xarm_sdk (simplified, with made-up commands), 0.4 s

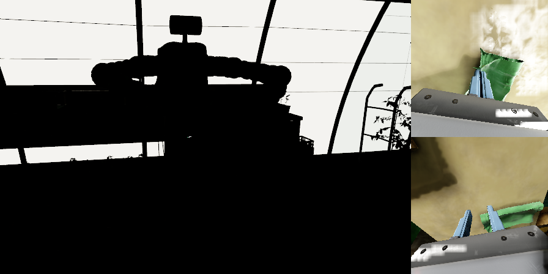R 945 -110 928, 1 21 -98, -100 4 0, 36. L 922 106 837, 0 -8 -100, 0 -100 8, 2. Base. Camera 2051 -315 1282, -95 22 -23, 22 97 1
right.set_servo_cartesian([944.7, -110.5, 928.3, 179.9, 12.1, -92.5])
right.set_gripper_position(277)
left.set_servo_cartesian([922.3, 106.0, 836.9, 175.3, 0.1, -0.2])
left.set_gripper_position(15)
base.move(0.0, 0.0, 0.0)

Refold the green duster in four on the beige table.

right.set_servo_cartesian([944.8, -110.4, 928.3, 179.9, 12.1, -92.5])
left.set_servo_cartesian([922.5, 103.3, 844.8, 175.9, 0.1, -0.2])
left.set_gripper_position(0)
